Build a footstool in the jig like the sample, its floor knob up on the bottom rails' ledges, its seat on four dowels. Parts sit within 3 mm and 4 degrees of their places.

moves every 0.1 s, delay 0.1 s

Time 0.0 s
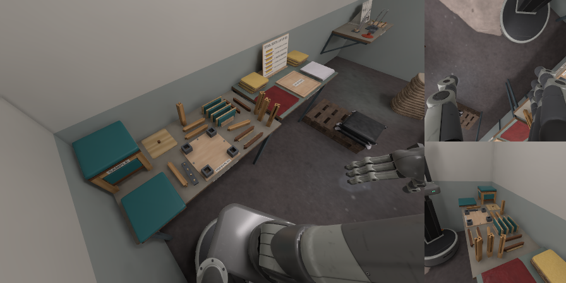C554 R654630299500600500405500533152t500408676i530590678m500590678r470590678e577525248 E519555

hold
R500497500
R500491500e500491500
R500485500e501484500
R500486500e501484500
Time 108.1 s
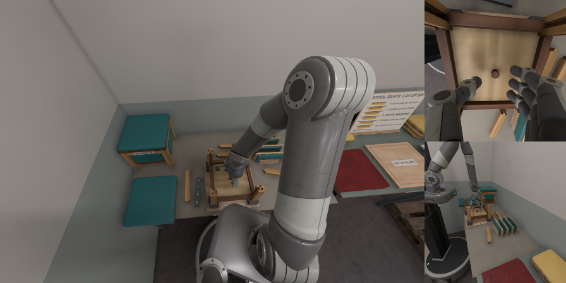C554 R531698335500600508492493599057t500459676i530538678m500539678r470538678e553535299 E519555

R542470501501500501500e521481461
R552482503501501501500e517489472
R557494508501501501500e522498487
R558503514502501500500e529505499
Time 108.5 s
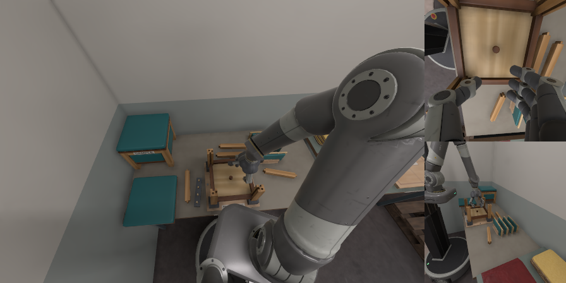C554 R551686336500600509493491599057t500459676i530538678m500539678r470538678e563529286 E519555

R556510519502501500500e533511509
R554513523502500500500e534515514
R550515528502500499500e533519517
R546516533503501499500
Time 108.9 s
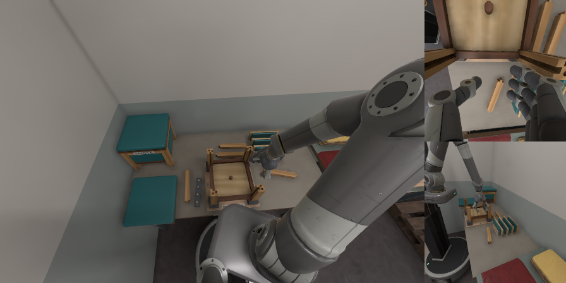C554 R577692347499599513493487599057t500459676i530538678m500539678r470538678e578536291 E519555

R542517538
R539517542502501499500
R534516545503501499500
R529514546
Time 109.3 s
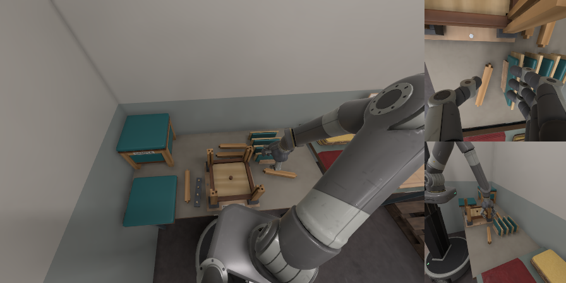C554 R595699364499599515495485599057t500459676i530538678m500539678r470538678e591548300 E519555

R521511539502500500500
R513508530502500500500
R507504517
hold
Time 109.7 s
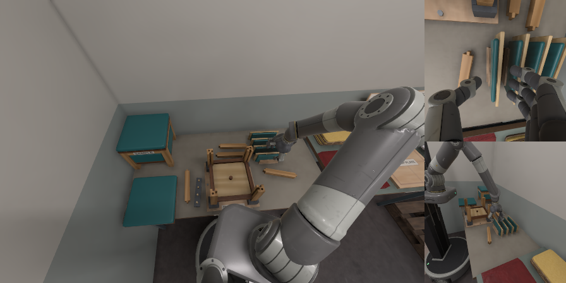C554 R601703377498599517495483598057t500459676i530538678m500539678r470538678e597557306 E519555

hold
hold
hold
R500510500502500500500t500506500i500493500m500493500r500494500
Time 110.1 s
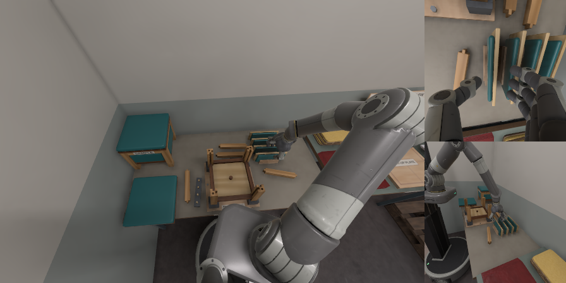C554 R602703378499598517495483598057t500459676i530538678m500539678r470538678e596556306 E519555

R500521499503500500500t500512500i500488500m500488500r500488500
R500526499i500488500m500488500r500488500
R501524500t500512500i500488500m500488500r500488500
R500519500t500511500i500488500m500488500r500488500
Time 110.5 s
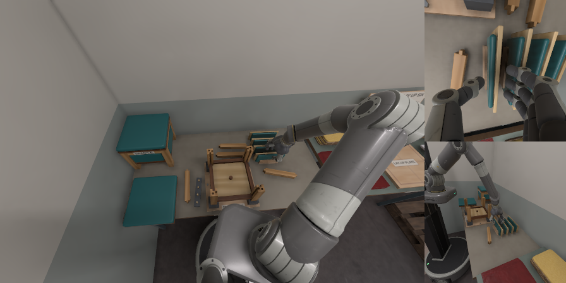C554 R602712378499598520495480598036t500469676i530527678m500528678r470527678e598562310 E519555

R500513500t500511500i500495500m500495500r500495500
R500506500t500504500i500495500m500495500r500495500
Rt500504499i500497499m500497499r500497499
Rt500514494i500490497m500491497r500491497
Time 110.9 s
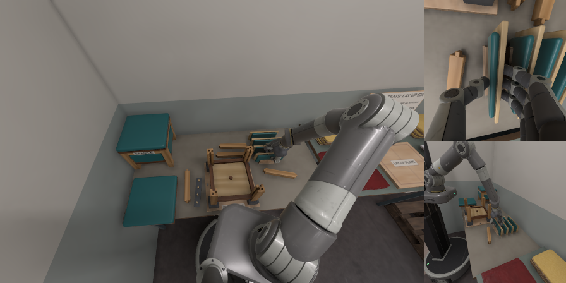C554 R602716378499598520495480598021t500476676i530521679m500521678r470521678e598564312 E519555

Rt500524490i500485495m500486495r500486495
Rt500524489i500485495m500486495r500486495
Rm500486495r500486495
hold
Rt500522490
Rt500522491
Rm500487496
R500499500t500521491
R500491500
R500481500
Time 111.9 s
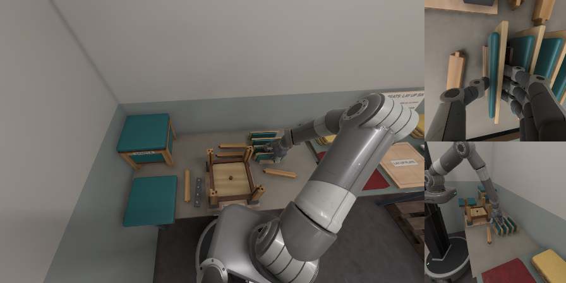C554 R602714377499598520495480598018t500478675i530519678m500519678r470519678e598564312 E519555

R500474500
R499471499500499500500
R496464496500496500500i500487495m500488496r500488496
R491457492500490500500
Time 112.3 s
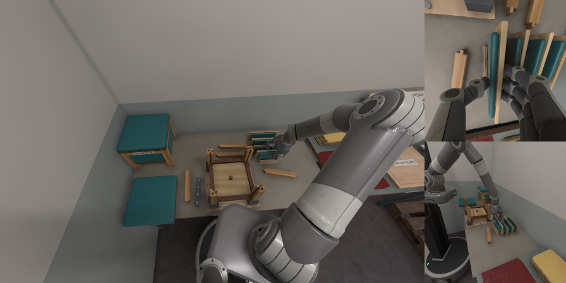C554 R601702377499598520493480598018t500478675i530519678m500519678r470519678e596555304 E519555

R484453484500481500500
R476452477499472500500
R470456471499466500500
R467460469499462500500
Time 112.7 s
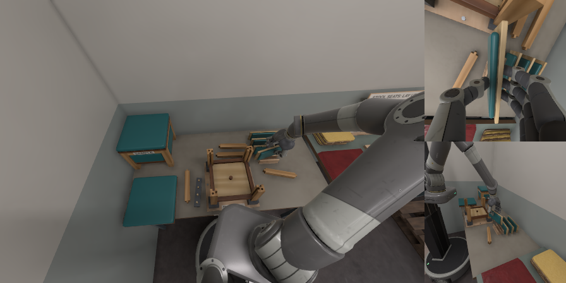C554 R591682368492598518456480588018t500478675i530519678m500519678r470519678e596542287 E519555

R466461468498460501500e503484460
R465461468498460501500e500486463
R465462467498460500500e493486466
R464463467499460500500
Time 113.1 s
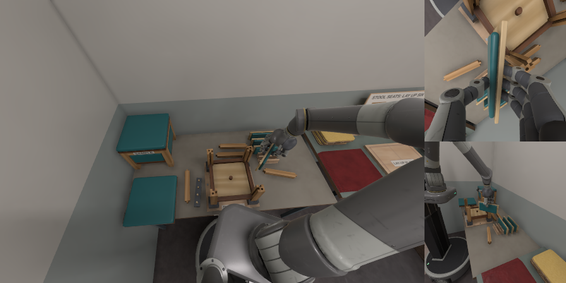C554 R574663351485598508410483541018t500478675i530519678m500519678r470519678e593534270 E519555

R464465468499460501500
R467470470498463501500
R477489479498474500500
R486507489499485501500
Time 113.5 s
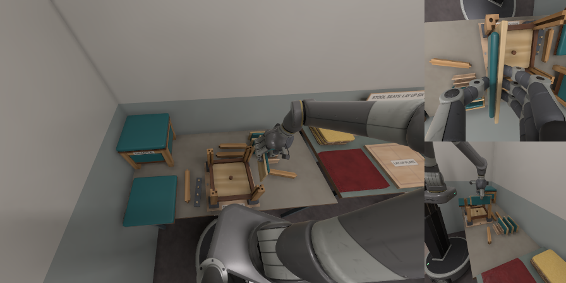C554 R562655340484599500401484496018t500478675i530519678m500519678r470519678e588530261 E519555

R493510496499493501500
R499504499499498501500
R500499499
hold
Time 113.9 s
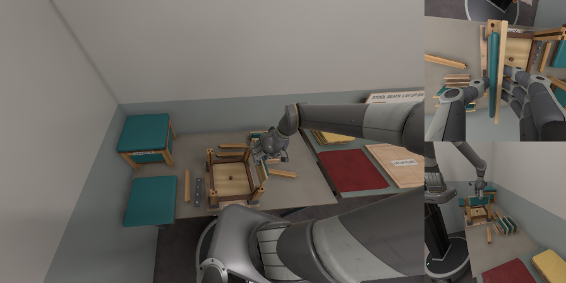C554 R561657339483598498402483492018t500478675i530519678m500519678r470519678e590531262 E519555

R500500500
R499502500498500499500
R499505500497500498500
R500507501498501498500
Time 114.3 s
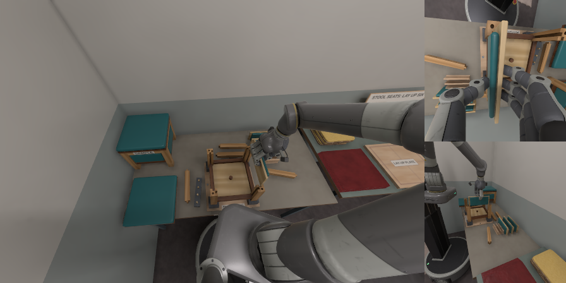C554 R561658339484599496402484493018t500478675i530519678m500519678r470519678e590532264 E519555

R500507500
R500504501500500500500
R500502503
R500504502501500500500
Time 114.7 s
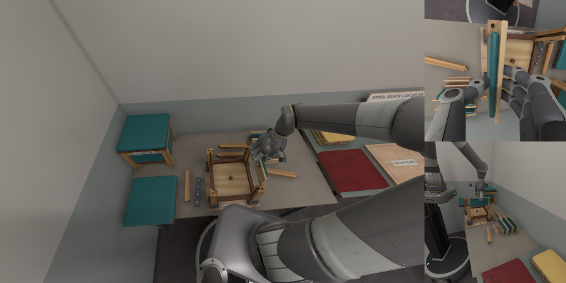C554 R561660340485599495401484494018t500478675i530519678m500519678r470519678e591533267 E519555

R500505498503500500500
R500503497
hold
hold
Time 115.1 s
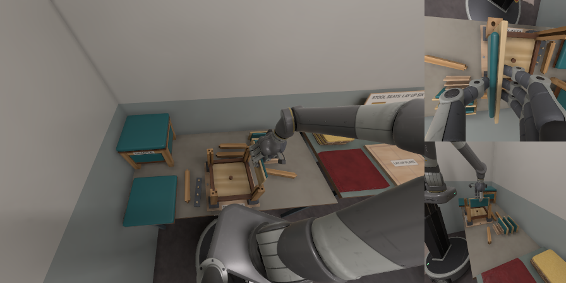C554 R561662340485599498401484493018t500478675i530519678m500519678r470519678e591532266 E519555

hold
hold
R500511499
R500523498501500500500
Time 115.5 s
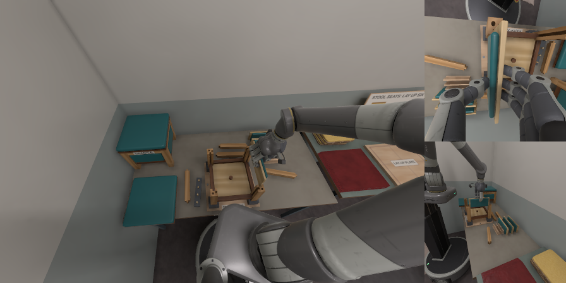C554 R561665339485599498401485493018t500478675i530519678m500519678r470519678e592533267 E519555

R501530499
R501531499
R500532499
R500532500
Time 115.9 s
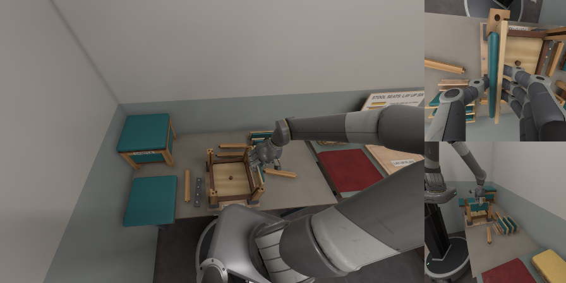C554 R561678339484599498402484493018t500478675i530519678m500519678r470519678e597539276 E519555

R500531500
R500529499
R500522499
R500513500
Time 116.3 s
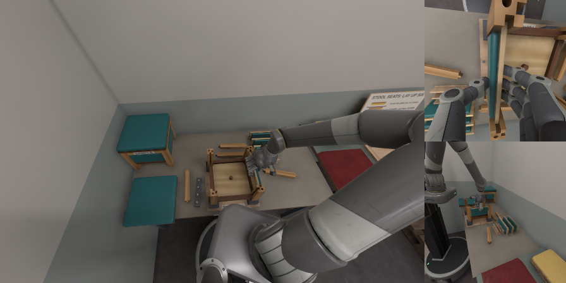C554 R561691339484599498402484493018t500478675i530519678m500519678r470519678e600544286 E519555

R500506500
hold
hold
Rt500511496i500494498m500494498r500494498
R500500500t500499500i500499500m500499500r500499500
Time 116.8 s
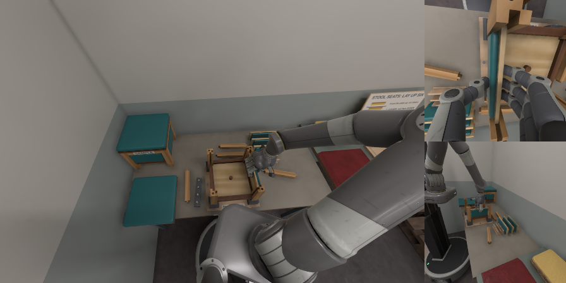C554 R561692339485599499401485493020t500476675i530520678m500520678r470520678e600545287 E519555

Rt500499500i500501500m500501500r500501500
R500500500t500498500i500503500m500503500r500503500
R500499500t500497500i500504500m500504500r500504500
R500498500t500492500i500510500m500509500r500509500
R500493500t500483500i500517500m500516500r500516500
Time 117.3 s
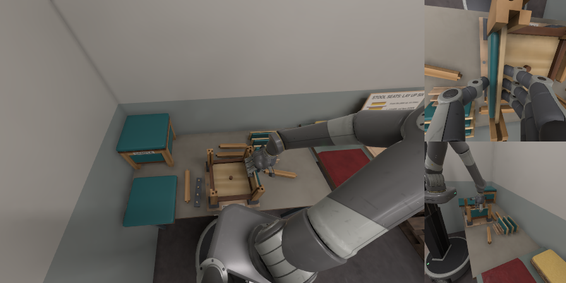C554 R561692339485599499401485493028t500473676i530524678m500524678r470524678e599545287 E519555

R500485500t500486500
R501477501500501500500m500510500
R503471504500504501500
R511468515500515501500
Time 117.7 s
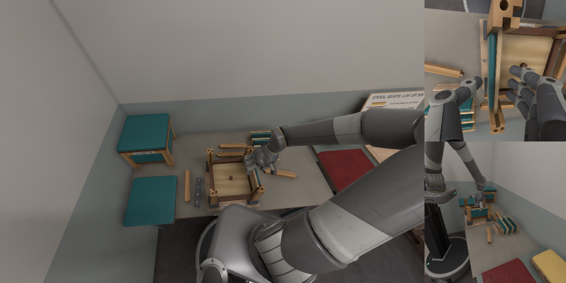C554 R562680341484599500401484499055t500460676i530539678m500538678r470538678e597540280 E519555

R520470527500526501500
R525479534500532501500
R526489537500535501500
R527495538500536500500
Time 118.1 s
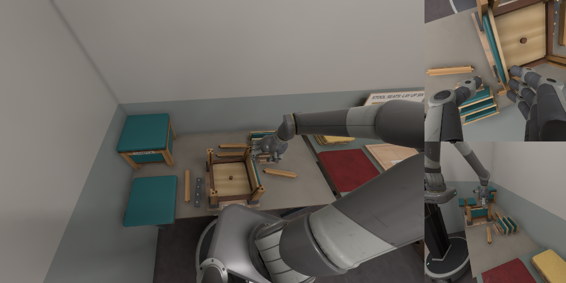C554 R571673354485599507410483540056t500459676i530539678m500538678r470538678e594537277 E519555

R527498538500536500500
R526502536501534500500e500507518
R524506533501531500500
R517513523501522500500
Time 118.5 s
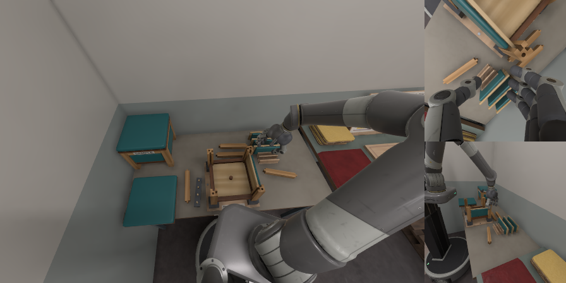C554 R583674369489599513442483579056t500459676i530539678m500539678r470538678e594541286 E519555

R508517513501513499500
R503511505
R501503501
hold
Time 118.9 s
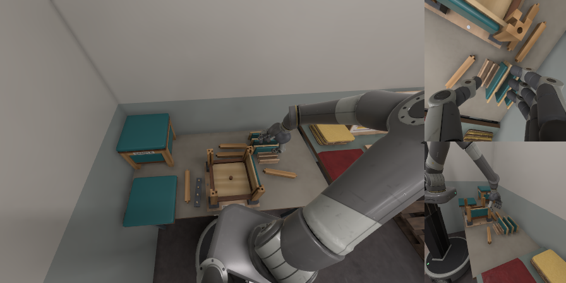C554 R585678373492599515451483586056t500459676i530539678m500539678r470538678e594543290 E519555

hold
B501500500
B507500502
B516500504
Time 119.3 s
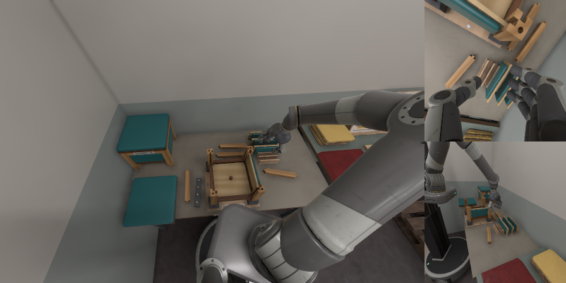C554 R585678373492599515451483585056t500459676i530539678m500539678r470538678e594543291 E519555

B519500505
B512500503
hold
hold
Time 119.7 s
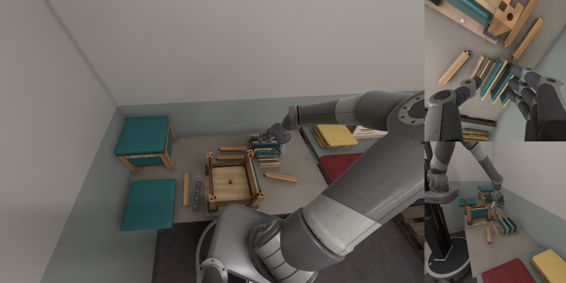C554 R585678373492599515451483585056t500459676i530539678m500539678r470538678e594543290 E519555

hold
hold
hold
hold
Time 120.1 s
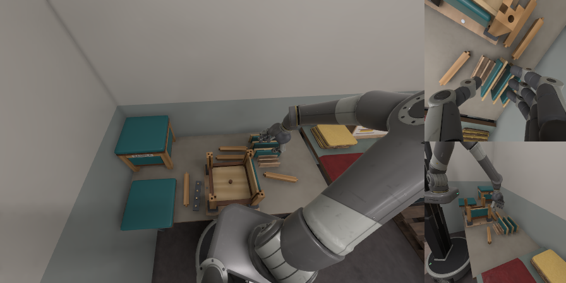C554 R585678373492599515451483585056t500459676i530539678m500539678r470538678e594543290 E519555

hold
hold
R507505506500506500500
R514512513500513500500
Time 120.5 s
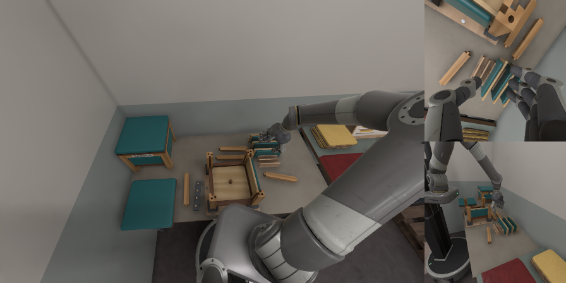C554 R586679374492599515454483587056t500459676i530539678m500539678r470538678e594543291 E519555

R523521521500521500500
R528528527501526500500
R526536524501524500500
R520541518501519500500
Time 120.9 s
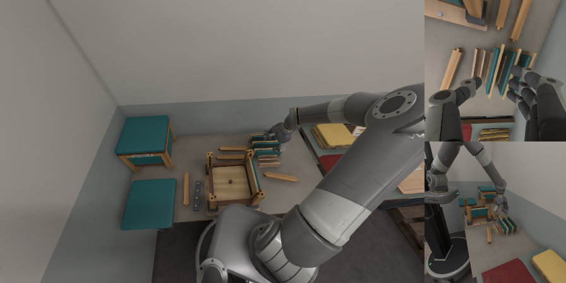C554 R597691384497599517486483598056t500459676i530539678m500539678r470538678e595553303 E519555

R512536511501511500500
R505526504501504499500
R501514500
hold
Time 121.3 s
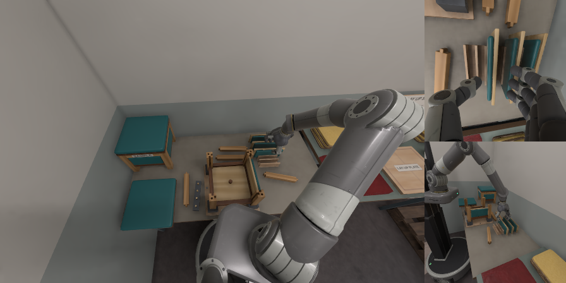C554 R600703387499598517496483598056t500459676i530539678m500539678r470538678e596560310 E519555

hold
hold
hold
R500510500502500500500t500504500i500495500m500495500r500496500
R501521500503500500500t500512500i500487500m500488500r500488500
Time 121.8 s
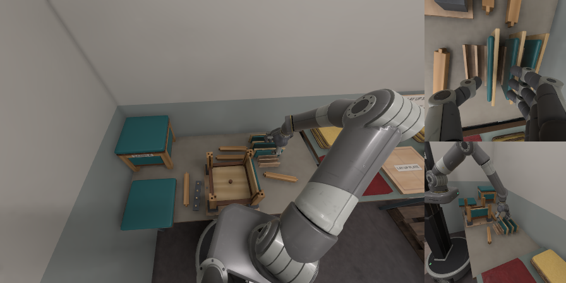C554 R601705387499598519496481598055t500460676i530538678m500538678r470538678e596561311 E519555

R500526499m500488500r500488500
R500525500t500512500i500487500m500487500r500488500
R500519500t500512500i500488500m500487500r500488500
R500513500t500511500i500494500m500494500r500494500
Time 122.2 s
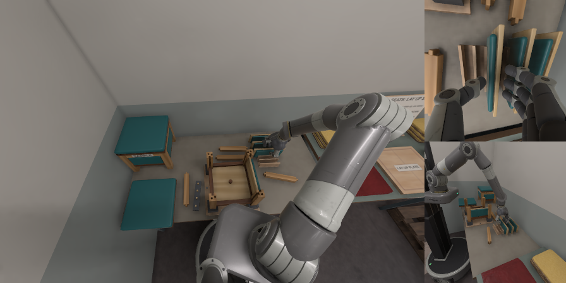C554 R601714387499598520496480598030t500471676i530525678m500525678r470525678e597567315 E519555

R500506499t500505500i500494500m500494500r500494500
R500502499t500503499i500496499m500496499r500497499
Rt500513495i500491497m500491497r500492497
Rt500522490i500487495m500487495r500488495
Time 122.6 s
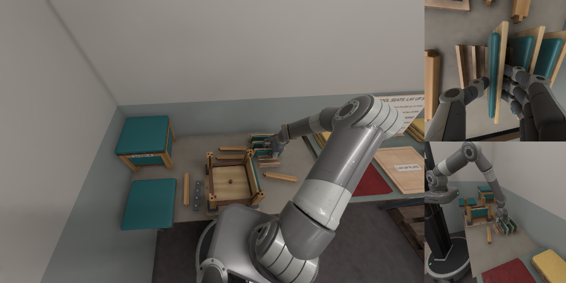C554 R601717387499598520496480598021t500476676i530520679m500520679r470520678e597568316 E519555

Rr500489496
Rt500521491r500489496
Rt500521491i500487495m500487495
Rt500522491r500488496
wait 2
R500490500
R500481500
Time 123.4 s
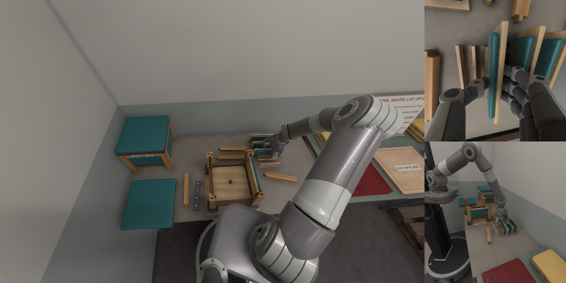C554 R601717386499598520496480598018t500477675i530519678m500519678r470519678e597567315 E519555

R500475500
R500472500
R500466500
R500458500
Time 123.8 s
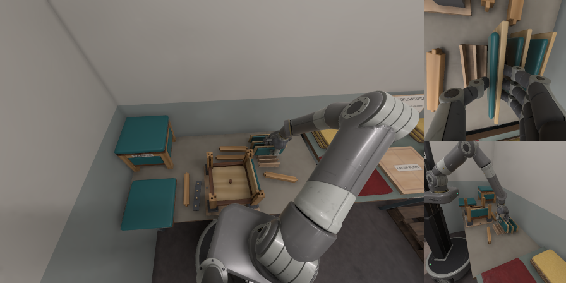C554 R601705386500598520496480598018t500477675i530519678m500519678r470519678e596559309 E519555

R499449500
R497443498500502501500e493471471
R490442494500505501500e485468471
R481445489499508500500e475467473
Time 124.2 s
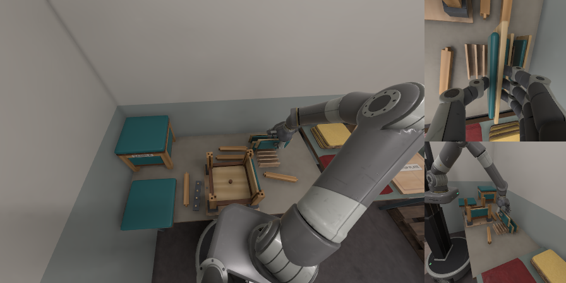C554 R599679385500598521500479598018t500477675i530519678m500519678r470519678e591546298 E519555

R469453484499512500500e465467475
R461461479499516500500e459469475
R456468476499519500500
R452474473499520501500
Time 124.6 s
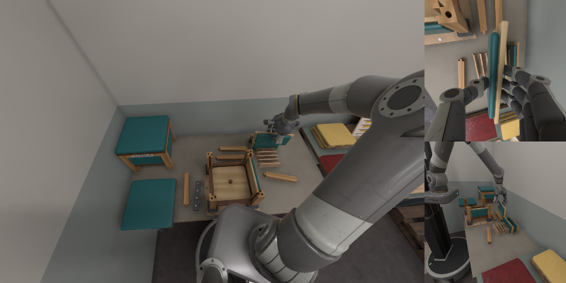C554 R586663378504598520518479596018t500477675i530519678m500519678r470519678e574532286 E519555

R449481472499521501500
R448485472499522501500
R448488472499522501500
R448490471499522500500
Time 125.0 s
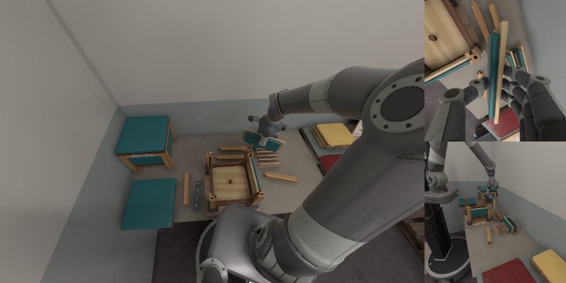C554 R564655366510598518548480585018t500477675i530519678m500519678r470519678e557525275 E519555

R448491471499522500500
R448491471499522501500
R448491471499522501500
R448491472499521501500
